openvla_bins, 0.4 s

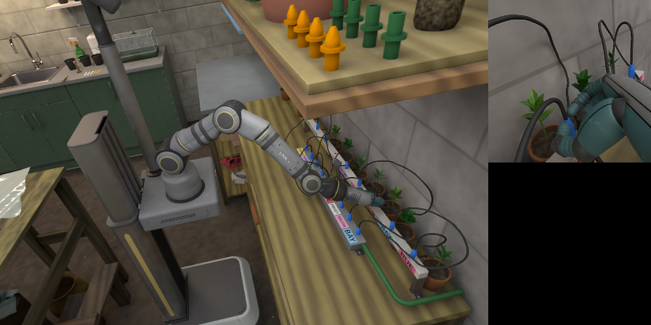R 412 109 915, 83 11 55, 47 39 -79, 5, tips 14 26 91, 15 50 92, 6 37 62. Base. Camera 814, -13 -79 -60

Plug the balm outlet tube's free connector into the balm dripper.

128 128 128 128 128 128 15 128 126 128 128 123 128 128 128 128 128 128 128
